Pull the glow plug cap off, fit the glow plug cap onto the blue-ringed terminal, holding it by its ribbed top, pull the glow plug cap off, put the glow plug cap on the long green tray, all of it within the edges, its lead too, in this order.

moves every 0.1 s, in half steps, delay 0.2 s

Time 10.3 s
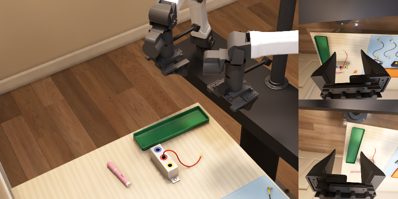C544 R507783580499600500559500419075 L555783535499600501558501418075

hold
R496500505 L487504496499502502500
R492500512 L466508488498506506495
R483500526 L435516480494510511500
R474500540 L403526469493514515496
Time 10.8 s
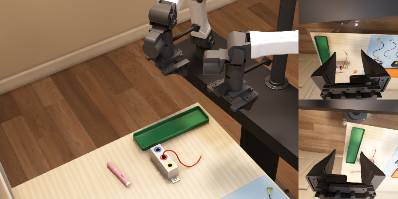C544 R507783580499600500559500419075 L555783535499600501558501418070

R465498547 L377532463492516518500
R462500550 L362536459491518520495
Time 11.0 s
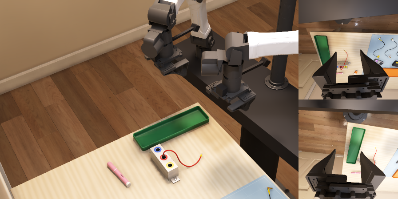C544 R505783582500600500558500418075 L551784534499600500556501417066

R460500550 L356538458490520522500
R462500550 L357538456488522523494
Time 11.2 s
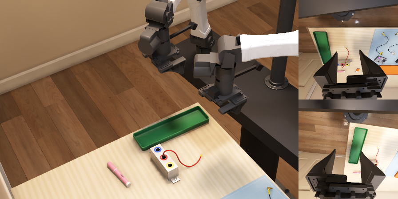C544 R503783586500600501557501418075 L542787532495600499554502416061

R464500551 L357540454488524523500
R464500551 L357542454485526525493
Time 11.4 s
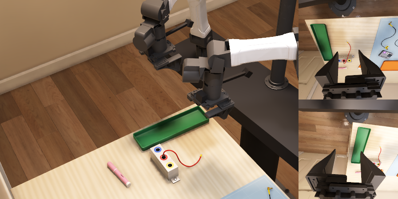C544 R500783590500600500556500417075 L532789529491600498551503414055

R463500553 L358548452485526526500
R461498552 L358554452484528528494
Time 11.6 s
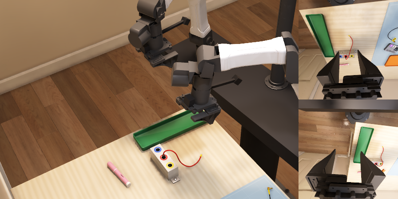C544 R497783594500600500556501417075 L522792526485599496547503412048

R461498552 L364558454483528530500
R461500552 L371558458483528532495
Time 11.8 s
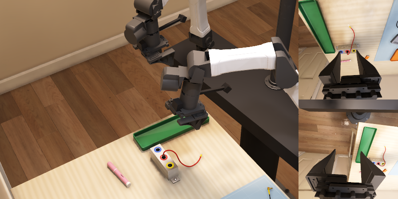C544 R494783598500600501556501417075 L512796523480598494541503409042

R461502552 L391556465483528530500
R461500552 L414552473487524527500
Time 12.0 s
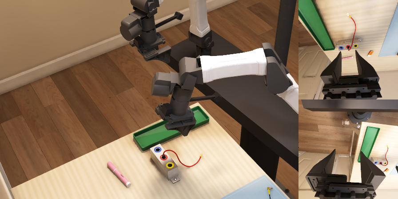C544 R491783602499600501556501417075 L503801520474596492536502407037

R462498550 L439538479489520521500
R462498550 L458524486492514516500
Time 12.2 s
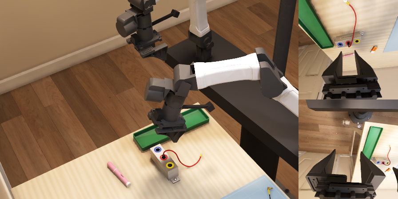C544 R488783606500600501556501417075 L496805518468594491530501405037

R466498545 L472510490494510513500
R470498538 L481502494
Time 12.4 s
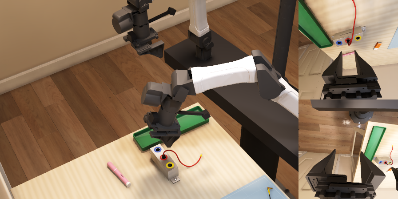C544 R485783610500600501556501417075 L493808517464593491526500403037

R479498525
R487498513
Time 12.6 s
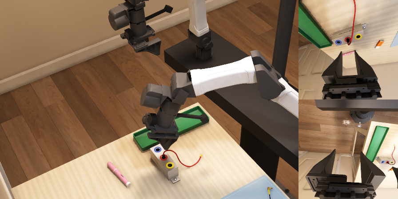C544 R483783614500600501556501417075 L491809516461592491524500403037

L495496496
hold
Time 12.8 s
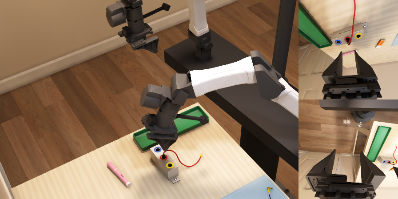C544 R481783616499600501557501418075 L490809516461591491523500403037

L497496497497500503495
L491500497
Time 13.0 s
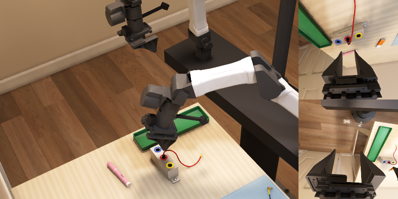C544 R481783617499600500558501418075 L490810516460591491523500403037

L486506497496502507495
L484526499496504507500
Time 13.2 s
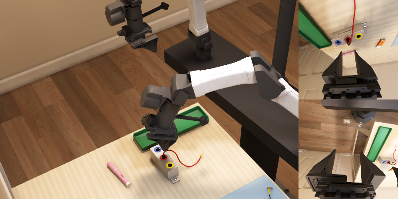C544 R481783617499600500558501419075 L491810516461591491523500403032

L484550497496506505496
L486558497
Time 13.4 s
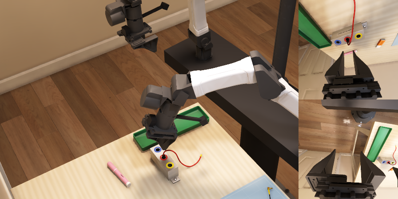C544 R481783617499600500558501419075 L490810516460591490523500403027

L486558497496504505500
L488550498
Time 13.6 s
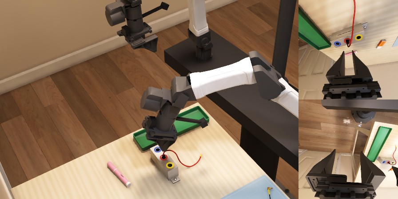C544 R481783617499600500558501419075 L490814516460591490522499402023

L489536496496502505497
L491526497
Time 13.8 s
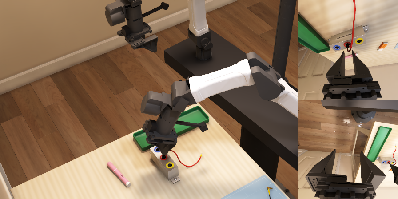C544 R481783617499600500558501419075 L490819516461591490521499402023

L491516497497502503500
L492512497
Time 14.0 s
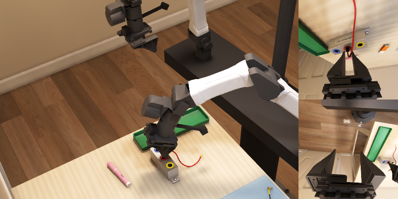C544 R481783617499600500558501419075 L490821516460591490521499402020

hold
hold
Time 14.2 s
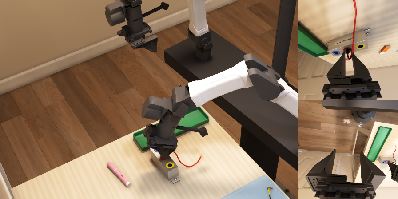C544 R481783617499600500558501419075 L490822516460591490521499402020

L497504497497500501480
hold
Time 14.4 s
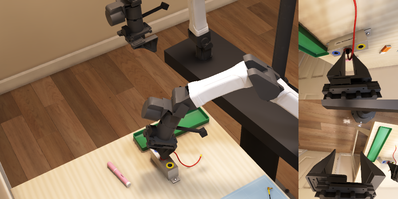C544 R481783617499600500558501419075 L490823516459591490520498402020

hold
hold
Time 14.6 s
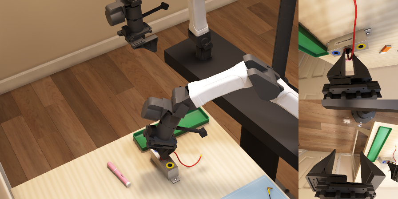C544 R481783617499600500558501419075 L490823516459591490520499402009

hold
hold
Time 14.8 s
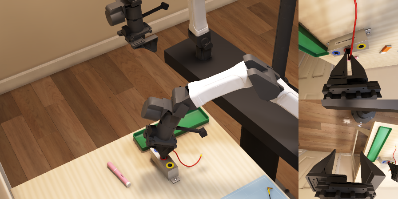C544 R481783617499600500558501419075 L490823516459591490520499402008

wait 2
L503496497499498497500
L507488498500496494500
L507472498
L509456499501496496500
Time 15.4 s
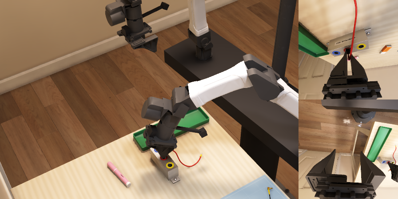C544 R481783617499600500558501419075 L489823516459591490521499402008

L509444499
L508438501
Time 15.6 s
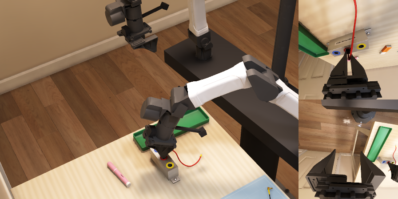C544 R481783617499600500558501419075 L489821516461591490521499402008

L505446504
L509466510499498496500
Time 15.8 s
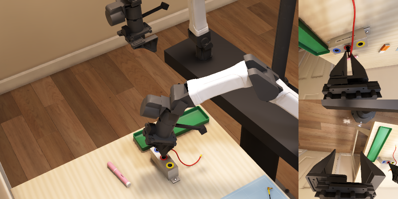C544 R481783617499600500558501419075 L489816516460591490521499402010

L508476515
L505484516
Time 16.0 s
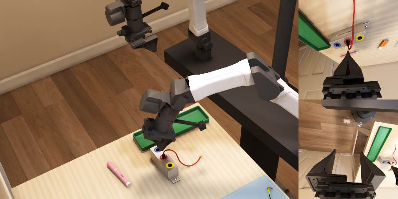C544 R481783617499600500558501419075 L489813517459591490521499402000

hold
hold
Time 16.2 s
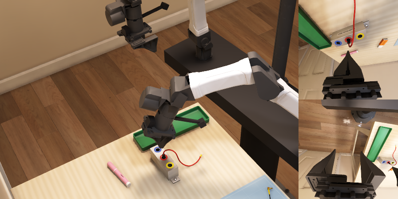C544 R481783617499600500558501419075 L488811518459591490521499402000

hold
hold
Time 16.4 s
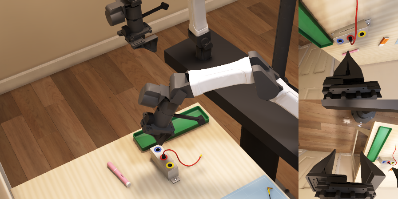C544 R481783617499600500558501419075 L488811519460591491521499402000

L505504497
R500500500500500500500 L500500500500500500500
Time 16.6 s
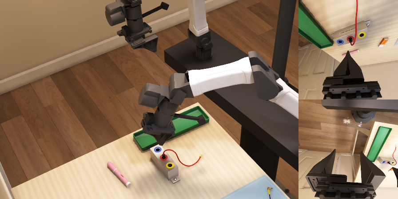C544 R481783617499600500558501419075 L489811519460591491521499402000

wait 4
L500500500500500500534
hold
hold
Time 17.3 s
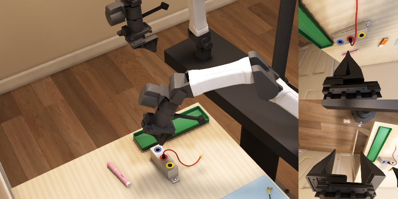C544 R481783617499600500558501419075 L489811519460591491521499402000

hold
L499502497500500500497
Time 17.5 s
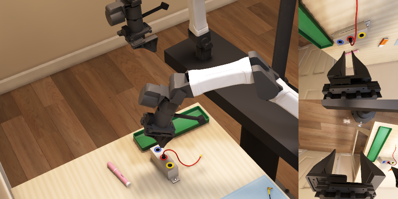C544 R481783617499600500558501419075 L489811519460591491521499402034

L496504492499502504500
L494510485498504506497
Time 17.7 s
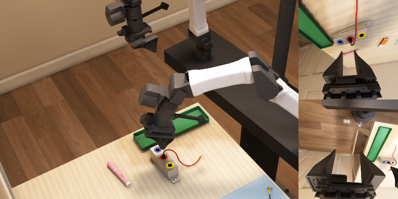C544 R481783617499600500558501419075 L489811519460591491521499402032

L494522485
L490528486499504508496
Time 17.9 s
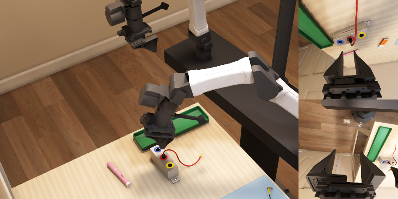C544 R481783617499600500558501419075 L489811518461591490522499402028

L490538492
L491544497500502506497
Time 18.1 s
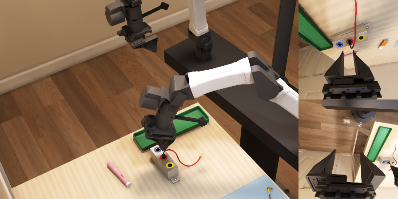C544 R481783617499600500558501419075 L490814517461592490521498402024

L490536499501502504500
L488524498
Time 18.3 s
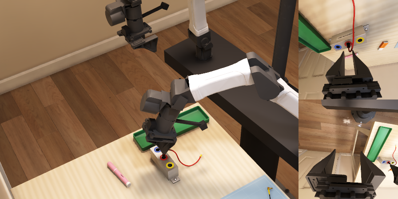C544 R481783617499600500558501419075 L491818516461592490521498402021

L490518499
L494516500
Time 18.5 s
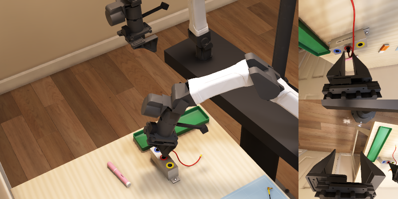C544 R481783617499600500558501419075 L491820516461591490521498402021

hold
L493508502
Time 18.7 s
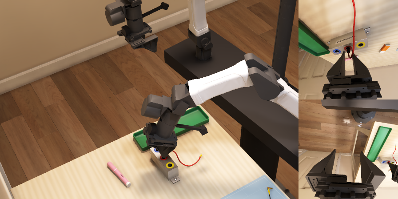C544 R481783617499600500558501419075 L490821516460591490521498402021

hold
L496506501500502500479
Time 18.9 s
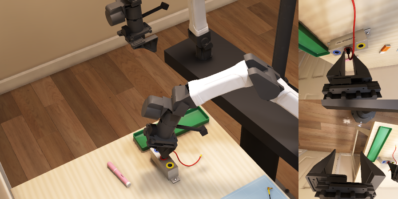C544 R481783617499600500558501419075 L490822516460591490521499402021

hold
hold
